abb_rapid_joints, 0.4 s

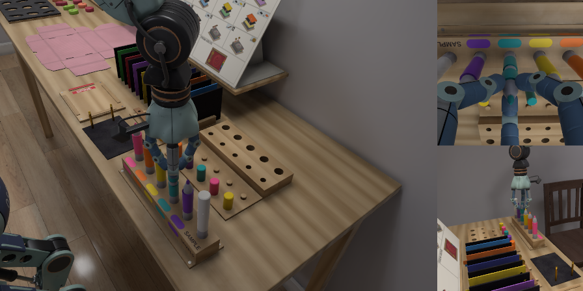R joints 35 17 112 9 44 -105, 346 -249 130, 0 2 -100, 45 89 2, 13, tips 0 -14 146, 13 7 146, -12 7 146. Torso joints 245. Base. Camera 149 -650 559, 45 62 -64, 83 -55 6
MoveAbsJ [35.3,16.8,112.2,8.9,44.1,-104.7], vmax, fine, tool0;
g_MoveTo 12.7;
Set_thumb [0.0,-14.3,146.1];
Set_index [13.0,7.0,146.2];
Set_middle [-12.3,6.6,146.0];
Set_torso [244.8];
Set_base [0.0,0.0,0.0];

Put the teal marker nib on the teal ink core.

MoveAbsJ [35.0,19.6,112.9,9.4,40.8,-105.1], vmax, fine, tool0;
g_MoveTo 0.0;
Set_thumb [0.0,-9.9,144.0];
Set_index [6.9,2.6,143.2];
Set_middle [-7.4,3.9,143.7];
